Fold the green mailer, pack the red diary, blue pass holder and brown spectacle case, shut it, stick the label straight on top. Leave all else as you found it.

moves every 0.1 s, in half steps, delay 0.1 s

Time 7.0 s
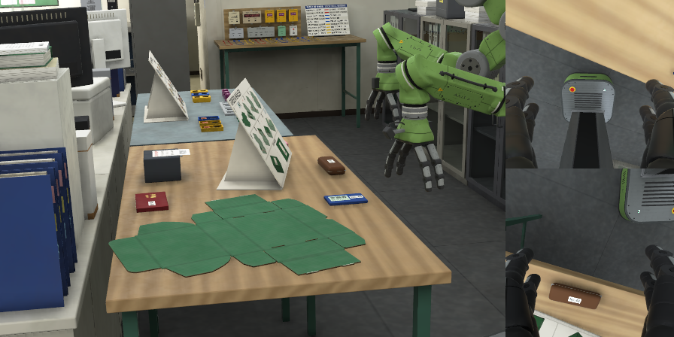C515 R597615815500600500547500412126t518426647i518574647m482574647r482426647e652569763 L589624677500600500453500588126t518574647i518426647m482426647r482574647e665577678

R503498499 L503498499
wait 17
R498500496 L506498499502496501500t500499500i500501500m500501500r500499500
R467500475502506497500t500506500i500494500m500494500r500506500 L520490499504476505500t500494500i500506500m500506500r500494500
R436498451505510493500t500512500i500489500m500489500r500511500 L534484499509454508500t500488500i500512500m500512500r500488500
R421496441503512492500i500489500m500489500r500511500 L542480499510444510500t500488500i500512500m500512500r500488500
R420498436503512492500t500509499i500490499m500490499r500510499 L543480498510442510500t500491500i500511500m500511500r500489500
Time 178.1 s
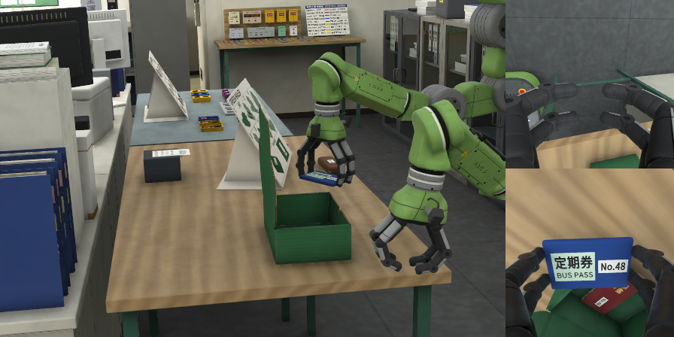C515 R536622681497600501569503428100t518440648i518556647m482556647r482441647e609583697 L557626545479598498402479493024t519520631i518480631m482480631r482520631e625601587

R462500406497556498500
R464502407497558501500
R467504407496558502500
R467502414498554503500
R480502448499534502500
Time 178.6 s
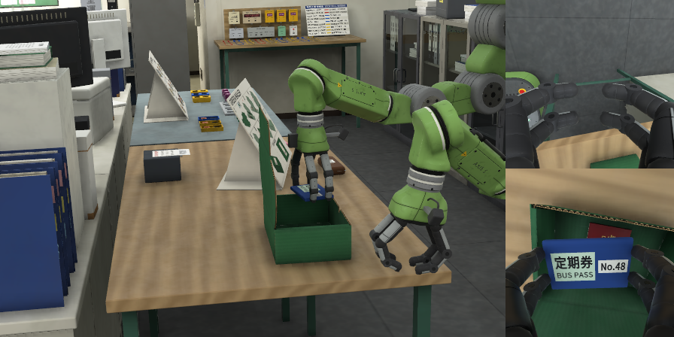C515 R526623655501600501522501402100t518440648i518556647m482556647r482441647e594581684 L557626545479598498402479492024t519520631i518480631m482480631r482520631e626601587

hold
R502498504
hold
hold
R502500501499500502500
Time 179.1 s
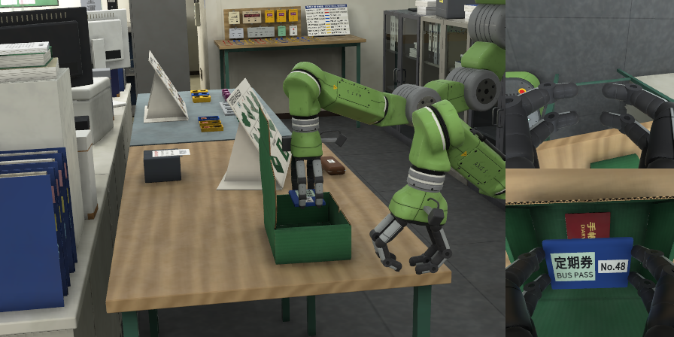C515 R523623648500600500507500400100t518440648i518556647m482556647r482441647e590580680 L557626545479598498402479493024t519520631i518480631m482480631r482520631e626601587

R497514501
R490538500
R488556504
R495562504
R501558503
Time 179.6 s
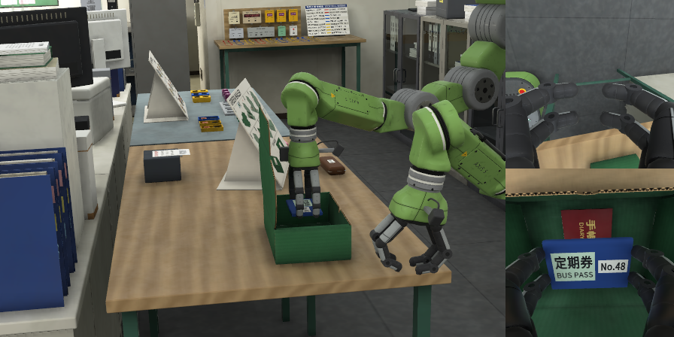C515 R521630648500600500507500400100t518440648i518556647m482556647r482441647e590583680 L557626545479598498402479492024t519520631i518480631m482480631r482520631e626601587

R503550502
R503540502e500526500
R503530502e500522500
R503518502t500506501i500489501m500489501r500513501e500510500
R501506503t500499500i500500501m500500501r500500501
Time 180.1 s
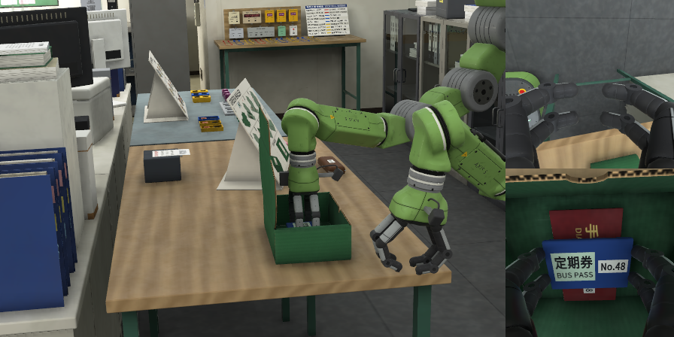C515 R521643648500600500507500400100t518440648i518556647m482556647r482441647e591590680 L557627545479598498402479492024t519520631i518480631m482480631r482520631e625602587

Ri500501500m500501500r500499500
Rt500498500i500501500m500501500r500499500
R503498502t500498500i500501500m500501500r500498500
Rt500497500i500502500m500502500r500498500
Rt500496500i500506500m500506500r500495500
Rt500497499i500506500r500497500
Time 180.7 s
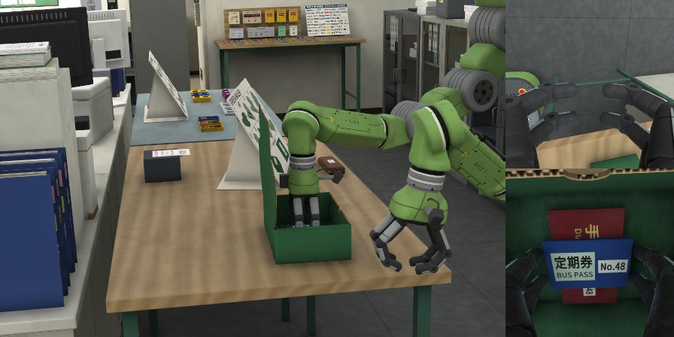C515 R521644648500600500507500400107t518436648i518559647m482560647r482437647e591590681 L557626545479598498402479492024t519520631i518480631m482480631r482520631e625601587

Rt500499499
Ri500502499m500502499
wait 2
R503456502i500501500m500501500
R508412503t500504500i500497500m500497500r500503500
R513400509500496500500t500509500i500491500m500491500r500508500
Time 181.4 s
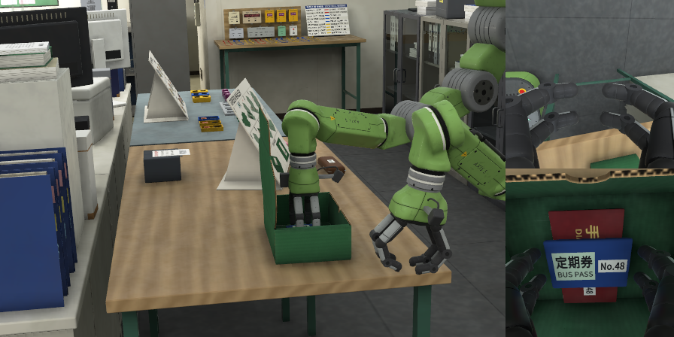C515 R521641648500600500507500400114t518435647i518565646m482565646r482435647e591589681 L557627545479598498402479492024t519520631i518480631m482480631r482520631e625601587

R519414522500492500500t500512500i500488500m500488500r500512500
R525444549502482501500t500509500i500488500m500488500r500512500
R530472576503470502500t500506500i500488500m500488500r500512500
R535490594503462502500t500504500i500495500m500494500r500505500
R536498600503460502500t500504500i500495500m500495500r500505500
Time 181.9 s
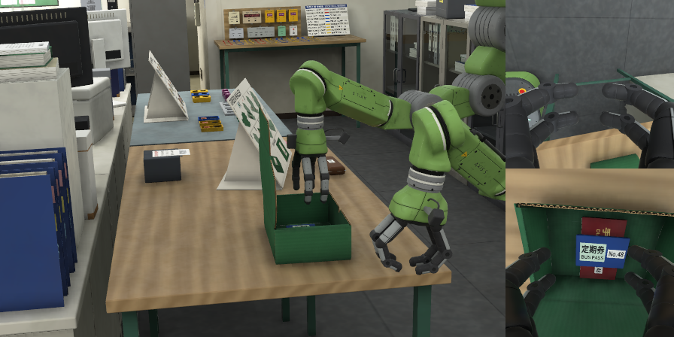C515 R526623658497600500521501402088t518447647i518551646m482551646r482448647e596585686 L557627545479598498402479492024t519520631i518480631m482480631r482520631e625601587

R536502603503460502500t500504500i500499500m500499500r500501500
R536502603502458504500t500499500i500491500m500491500r500509500
R535500601502458504500t500499500i500498500m500499500r500502500
R534502603503460502500t500501500m500499500
R532504605503462499500t500508500i500493500m500493500r500508500
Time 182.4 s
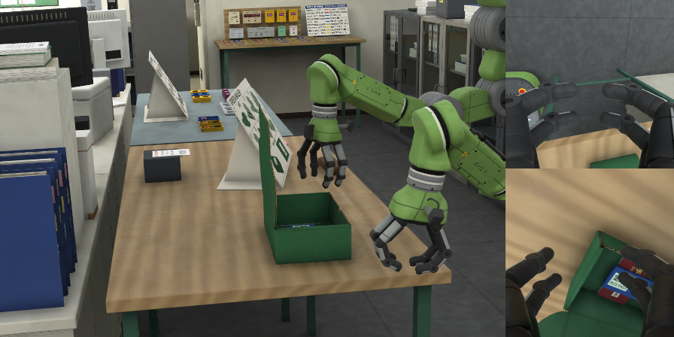C515 R534623684492600499555503417077t518450647i518543647m482543646r482456647e610588699 L557626545479598498402479492024t519520631i518480631m482480631r482520631e625601587

R531504604504464498500t500504500i500502500m500502500r500499500
R528506604504464498500m500502500
R526508603502466497500e521480529 Le498502499
R526508603503468495500e514480526 Le498504499
R526506603503468495500e504494527
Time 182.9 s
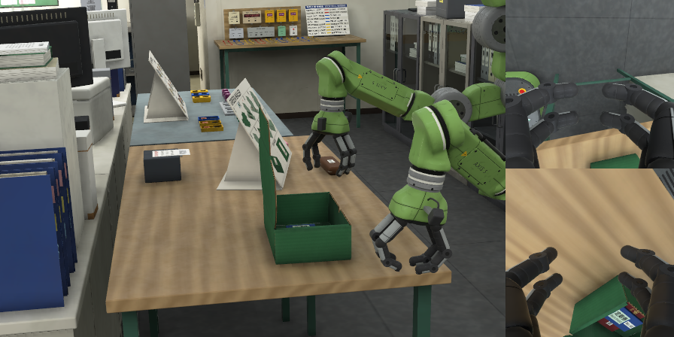C515 R542624712493600498580504440074t518454647i518545647m482545647r482455647e619587708 L557626545479598498402479492024t519520631i518480631m482480631r482520631e625601586

R525508602503468495500
R522506602503470495500
R521506604503470495500e490496532
R519506603502472497500
R519506603502474497500
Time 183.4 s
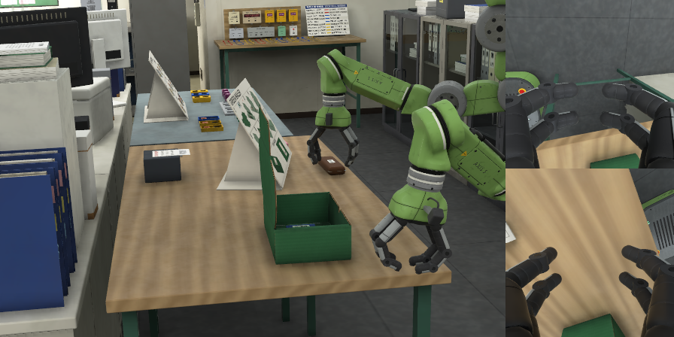C515 R547626740498600499594501466075t518454647i518546647m482545646r482455647e618585716 L557626545479598498402479493024t519520631i518480631m482480631r482520631e625602586

R516506603504474498500
R514506604503476499500
R511504604502478501500
R511504604502478501500e482482548
R511506604502478501500e481480552
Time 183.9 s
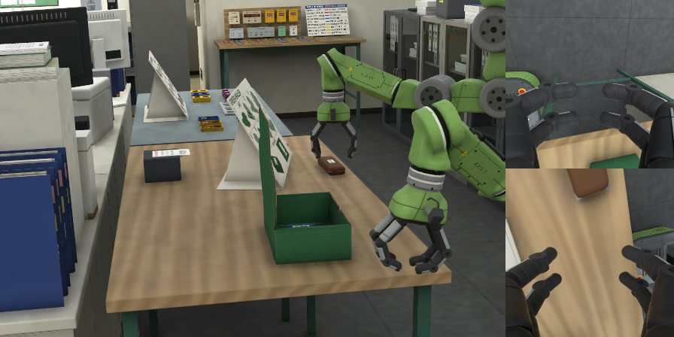C515 R551628765500600499599499487075t518454647i518546647m482545646r482455647e614582728 L557626545479598498402479493024t519520631i518480631m482480631r482520631e625602586

R511506604503478502500e480482554
R509506603503478502500e479486559
R510504602502478501500e479482563
R509502596502480501500e481480560
R505500559503488502500 Le500496500
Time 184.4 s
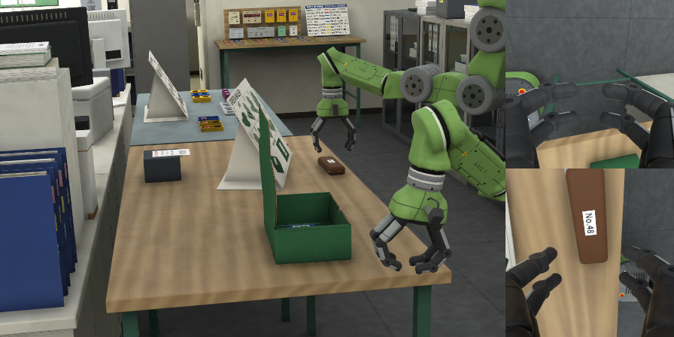C515 R553630796501600498600500510075t518454647i518546647m482545646r482455647e608576744 L557626545479598498402479492024t519520631i518480631m482480631r482520631e625602586

R504498519
hold
hold
hold
hold
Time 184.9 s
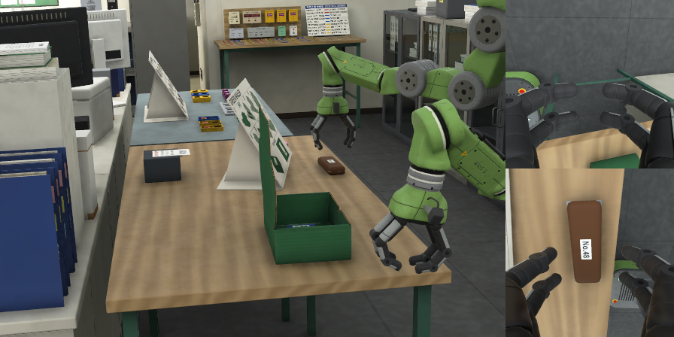C515 R554630804500600500599500515075t518454647i518546647m482546646r482455647e607574748 L557626545479598498402479493024t519520631i518480631m482480631r482520631e625602586

R498500499
R499498497
hold
hold
R501498498
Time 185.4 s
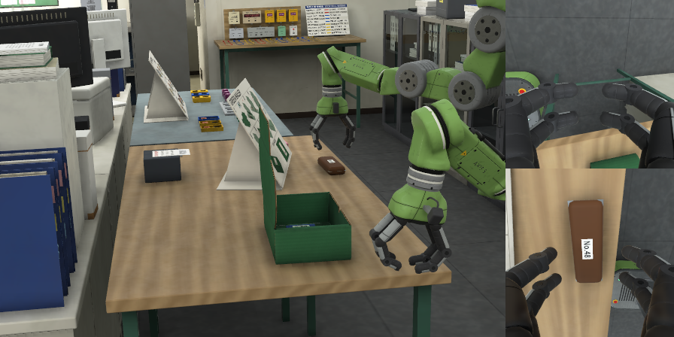C515 R553630804500600500599500515075t518454647i518546647m482546646r482455647e607574748 L557626546479598498402479493024t519520631i518480631m482480631r482520631e625602586

hold
R500516500
R498548503
R497564505
R498556503
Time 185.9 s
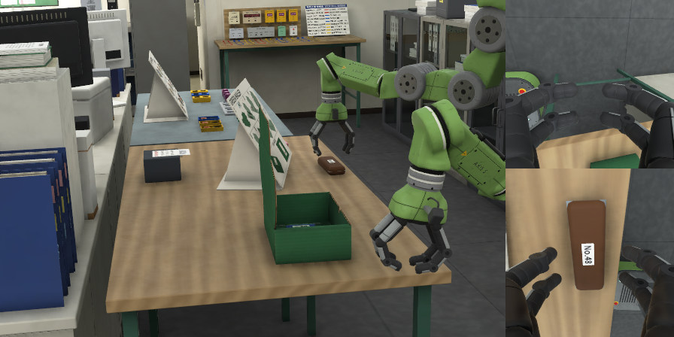C515 R553635804500600500599500515075t518454647i518546647m482546646r482455647e607576749 L557626545479598498402479493024t519520631i518480631m482480631r482520631e625602586

R500542500
R501536498
R502528497t500505495i500494494m500494494r500506494
R503514499t500509490i500489487m500489487r500511487
R503506499t500512486i500487485m500487485r500513485
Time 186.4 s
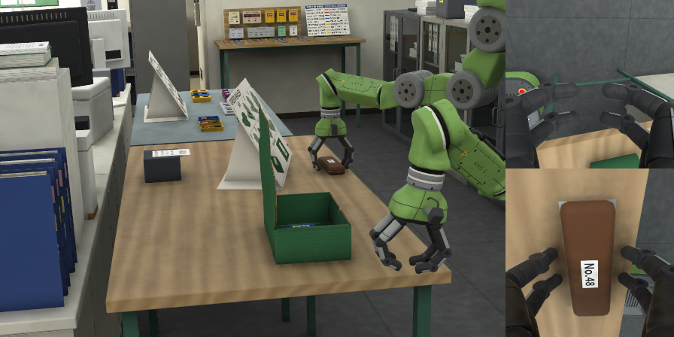C515 R552648804500600500599500515069t518457645i518542644m482542644r482458644e606581749 L557626545479598498402479493024t519520631i518480631m482480631r482520631e625602586

R501504498t500511490i500494495m500494495r500505495
Rt500506500i500498503m500498503r500502503
Rt500504504i500492504m500492504r500508504
R503498499t500507502i500483498m500483498r500515499
Rt500508499
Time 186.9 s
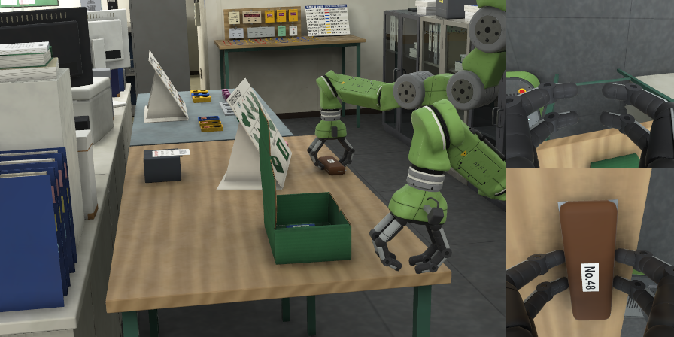C515 R552649804500600500599500515050t518467638i518533638m482533638r482467638e606582749 L557626545479598498402479493024t519520631i518480631m482480631r482520631e625602586

Rr500514496
Ri500486496
hold
Rr500514497
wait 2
R502474494
R500450483
R497446454
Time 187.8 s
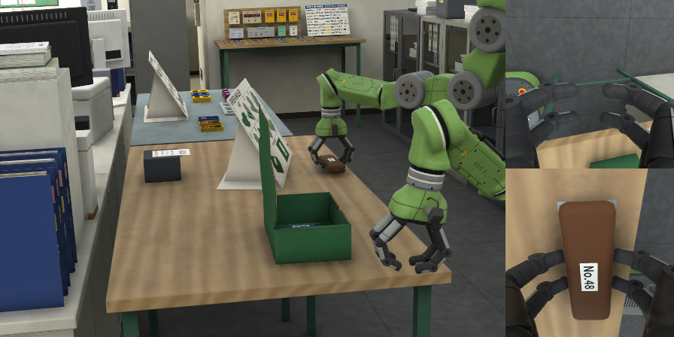C515 R552645804499600500599501515049t518467638i518532638m482532638r482467639e606582749 L557626546479598498402479493024t519520631i518480631m482480631r482520631e625602586

R497458423499500502500
R495464405
R495468397499502502500
R494472396498502503500
R494472396498500503500
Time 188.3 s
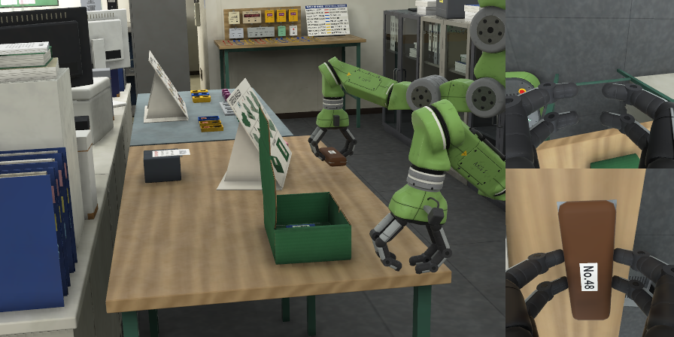C515 R551636782497600500599503514049t518467639i518532638m482532638r482467639e612583735 L557626545479598498402479493024t519520631i518480631m482480631r482520631e625602586

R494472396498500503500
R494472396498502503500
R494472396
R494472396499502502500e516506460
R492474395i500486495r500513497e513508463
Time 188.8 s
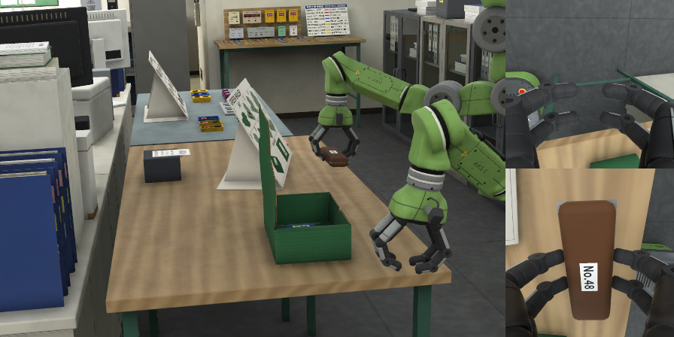C515 R549629754494600500599506514049t518467639i518532638m482532638r482467639e619585721 L557626545479598498402479493024t519520631i518480631m482480631r482520631e625602586

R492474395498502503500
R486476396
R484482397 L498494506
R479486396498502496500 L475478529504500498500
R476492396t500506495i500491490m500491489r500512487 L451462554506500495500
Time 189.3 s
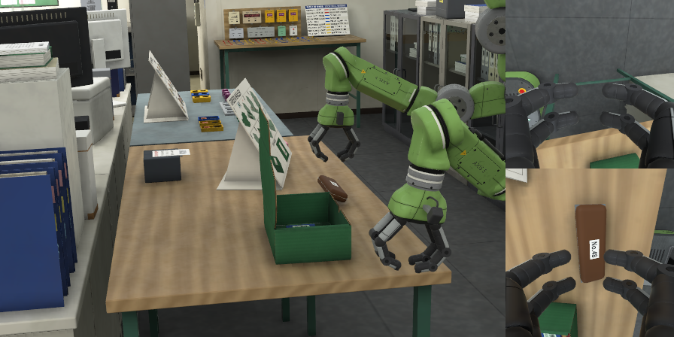C515 R546623726492600500599508512031t518474637i518521634m482521635r482477636e622586712 L557626546480598498402480492024t519520631i518480631m482480631r482520631e625602586

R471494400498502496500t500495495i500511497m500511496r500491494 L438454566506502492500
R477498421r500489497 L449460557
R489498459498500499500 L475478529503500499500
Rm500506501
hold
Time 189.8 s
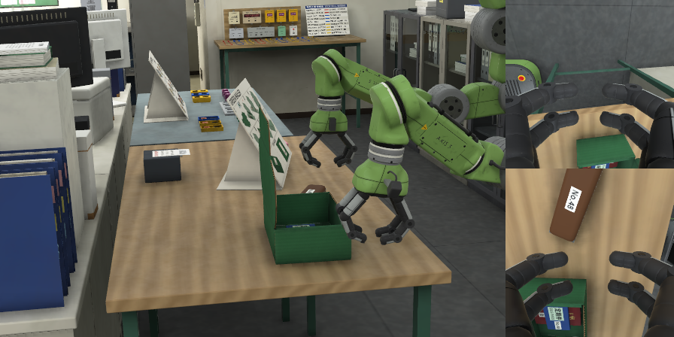C515 R540622706496600500599504511042t518470632i518528630m482528630r482472630e616585706 L545618558484599502402484492024t519520631i518480631m482480631r482520631e615593588

hold
Rt500501499 Le510466507
hold
R498504506500504500500t500497503i500505505m500505505r500494505
R494514520500512500500t500493509i500508511m500508511r500489512
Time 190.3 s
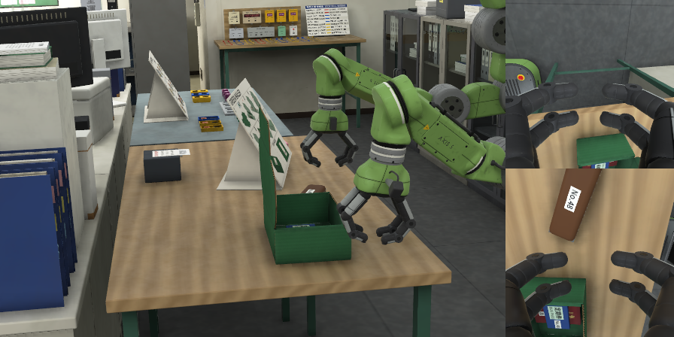C515 R540622706495600500599505511044t518470631i518530630m482530630r482470631e616585706 L545617558484599502402484492024t519520631i518480631m482480631r482520631e615593588

R487522533499520497500t500485515i500510514m500510514r500489513
R483526539499526497500i500508510m500508510r500491510
R480528540499526497500i500507507m500507507r500494506
R481528538500526500500t500496502i500505503m500505503
R483526539500526500500t500499500
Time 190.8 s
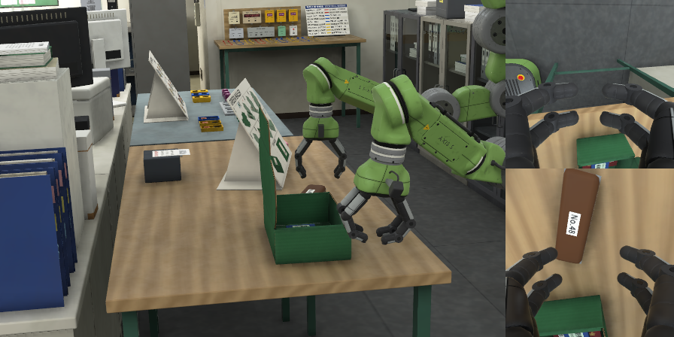C515 R536629715498600500600502490073t518455647i518544646m482544646r482455646e611588709 L545618558483599502402484492024t519520631i518480631m482480631r482520631e615593588

R484526538500526500500i500501500m500501500
R484528538499524497500
R486530531501520498500
R490532525500514500500
R497536512499508502500
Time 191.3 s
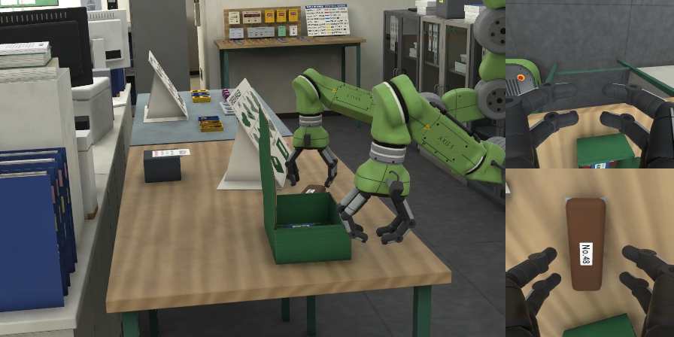C515 R531636724500600500595500470076t518454646i518546647m482546647r482454647e606591713 L545617558483599502402484492024t519520631i518480631m482480631r482520631e615593588

R501540506
R502542501502502501500
R503536499t500504497i500496497m500496497r500503498
R503522499t500509492i500490490m500490490r500509491
R503510499t500512487i500487485m500487485r500512486
